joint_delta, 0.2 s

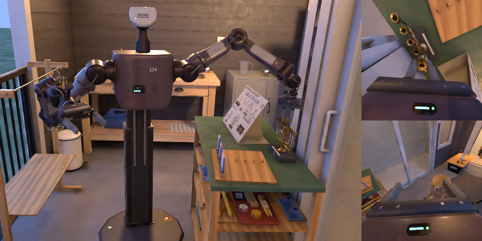R joints -8 44 36 130 -66 -3 -114, 493 -265 324, 77 54 -34, 58 -81 3, 110. L joints -4 126 -52 76 -37 46 -145, 254 734 208, 2 1 -100, -75 -66 -2, 27. Torso joints 763. Base. Camera 1600 -260 725, -90 27 -33, 28 96 4

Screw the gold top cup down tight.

R499499502500500501499500 L513502493508500494505511 B500500500
